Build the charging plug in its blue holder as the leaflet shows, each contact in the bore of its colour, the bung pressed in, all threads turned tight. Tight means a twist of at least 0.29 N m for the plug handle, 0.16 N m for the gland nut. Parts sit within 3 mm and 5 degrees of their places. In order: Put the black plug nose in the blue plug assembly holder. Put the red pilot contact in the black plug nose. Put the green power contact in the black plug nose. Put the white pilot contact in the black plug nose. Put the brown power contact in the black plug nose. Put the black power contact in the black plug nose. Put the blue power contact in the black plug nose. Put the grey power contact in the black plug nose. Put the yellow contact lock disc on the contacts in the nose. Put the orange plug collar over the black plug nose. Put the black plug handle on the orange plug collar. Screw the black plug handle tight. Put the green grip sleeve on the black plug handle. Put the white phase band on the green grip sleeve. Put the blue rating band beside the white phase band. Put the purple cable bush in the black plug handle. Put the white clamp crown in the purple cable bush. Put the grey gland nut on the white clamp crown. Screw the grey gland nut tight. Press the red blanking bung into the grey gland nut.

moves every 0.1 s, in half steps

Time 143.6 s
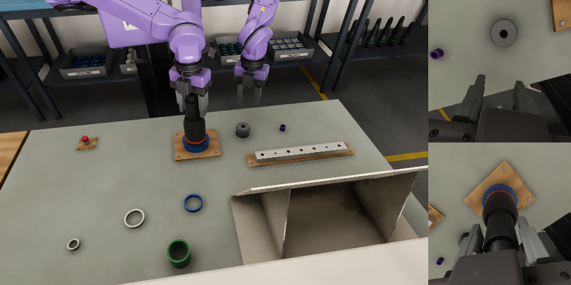C546 R486616391500600500408500540052e411530413 L528630419500600500407500537042e553514472

R500500500500378500500e476542471
R500500500500378500500
R497500499500378500500e478542476
R498500501500378500500
R500502500500378500500e487542482
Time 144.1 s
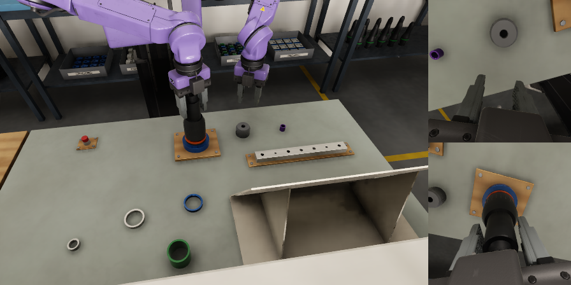C546 R486616391500600500421500438052e406539407 L528630419500600500407500537042e553514472

R500500500500378500500
R500500500500378500500e490544485
R500500500498378501500
R500502500498378501500e491544488
R501500502500378500500
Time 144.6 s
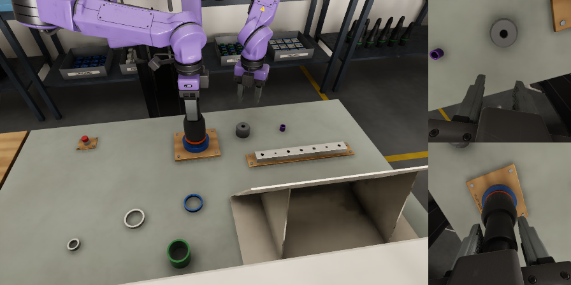C546 R486616391500600500507500400052e404548404 L528630419500600500407500537042e553514472

R501500502500378500500e495542491
R500500500500378500500
R500500500500378500500e498542494
R500500500500378500500
R500500500500378500500e495540498
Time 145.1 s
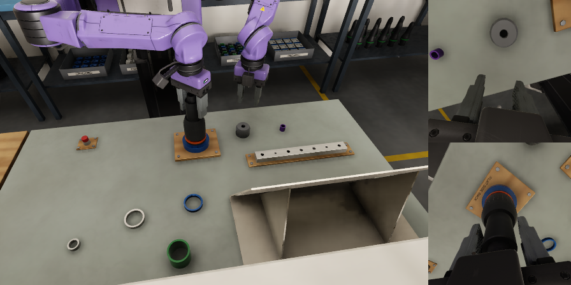C546 R486616391500600501587500450052e403558403 L528630419500600500407500537042e553514472

R499500498497378499500
R500500500500378500500e499542498 Le503502501
R500500500500378500500
R501500502500378500500e501538502
R500502500499378498500e501536502
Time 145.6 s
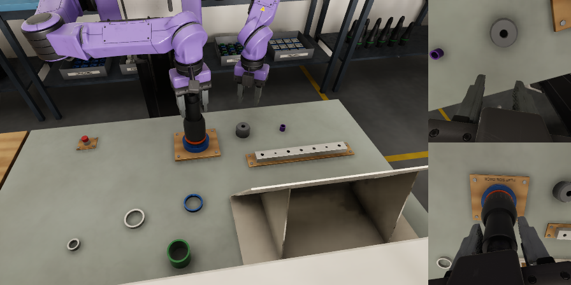C546 R486616391500600500590500544052e403566403 L528630419500600500407500537042e553515472

R500500500500376500500e504542505
R498500501500376500500
R500500500498378501500e505538507
R500500500500378500500
R501500502500378500500e505536509
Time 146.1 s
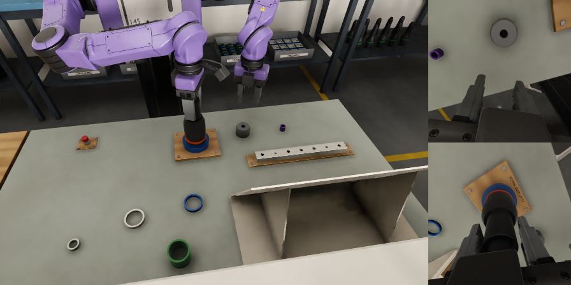C546 R486616391500600500523500597052e404575404 L528630419500600500407500537042e553515472

R500500500500406500500
R500500500500448500500
R500500500500482500500
hold
hold
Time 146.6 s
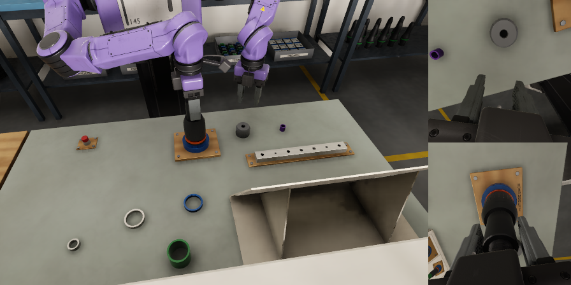C546 R486616391500600500479500598052e405578405 L528630419500600500407500537042e553515472

R498500501500502500460
R498500501500502500460
R500500500500500500460
R500500500500500500490
R500500500500500500490
R500500500500528500490
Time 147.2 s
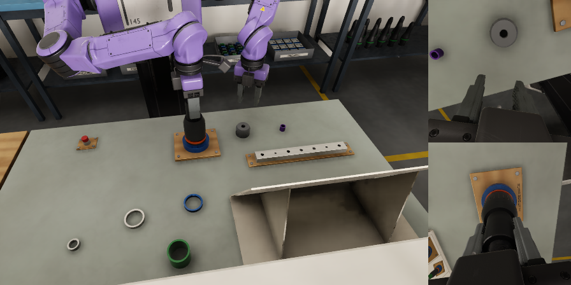C546 R486616391500600500481500598039e405578405 L528630419500600500407500537042e553515472

R500500500500570500500e494484496
R500500500500606500500
R500500500500622500500e493472494
R500500500500626500500
R500500500500626500500e498464494
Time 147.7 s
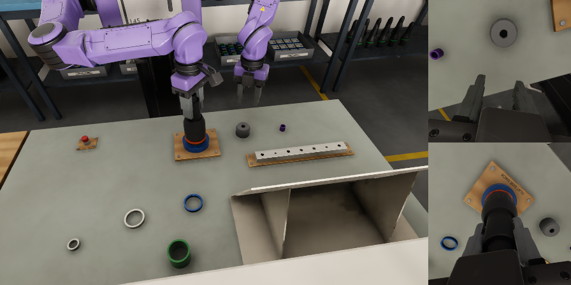C546 R486616391500600500553500585039e403572403 L528630419500600500407500537042e553515472

R500500500500624500500
R500500500500624500500e497468497
R501500502500624500500
R501500502500626500500e499466498
R501500502500626500500
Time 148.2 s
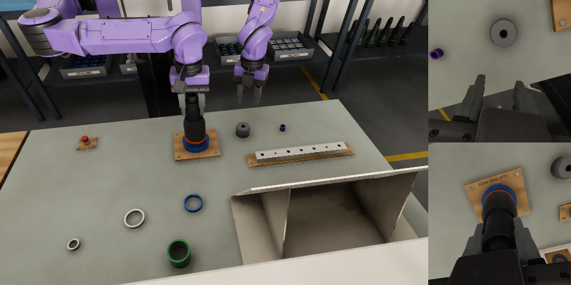C546 R486616390500600500600500502039e403563403 L528630419500600500407500537042e553514471

R501500502500624500500e503464501
R501500502502624499500
R503500501502624499500e501464504
R503500501502626499500
R503500501500624500500e502466506
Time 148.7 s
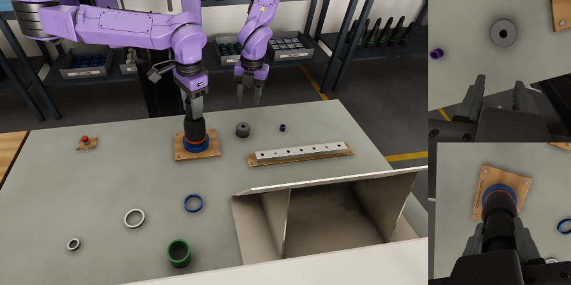C546 R485616391500600500547500412039e403554403 L528630419500600500407500537042e553515472

R503500501499624498500
R502500499499624498500e503464507
R502500499499626498500
R502500499499626498500e509460512
R502500499500624500500
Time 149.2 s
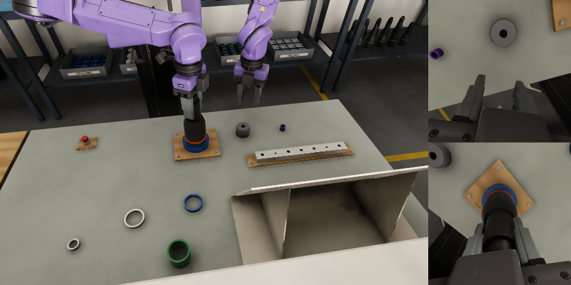C546 R485616391500600500451500413039e405545405 L528630419500600500407500537042e553515472

R502500499500624500500e509464514
R502500499499624498500
R502500499499626498500e513464517
R502500499499626498500
R502500499500624500500e517462523
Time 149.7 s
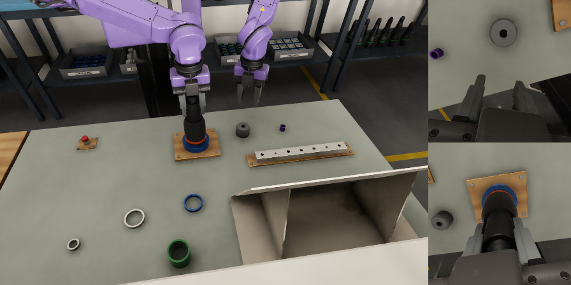C546 R486616391500600500401500484039e408536409 L528630419500600500407500537042e553515472

R502500499500624500500
R502500499500624500500e521464526
R500500500499616498500
R500500500499600498500e515474522
R500500500499580498500
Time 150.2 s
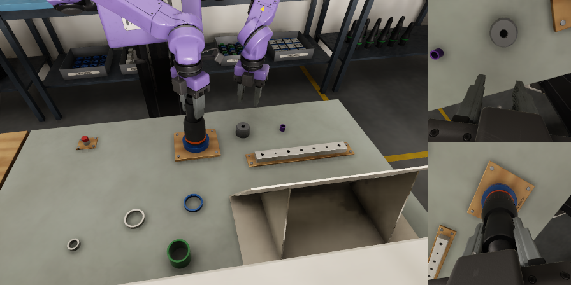C546 R486617391500600500433500574039e413528415 L528630419500600500407500537042e553515472

R502500499500562500500
R502500499500544500500
R500500500500532500500
R500500500499520498500
hold
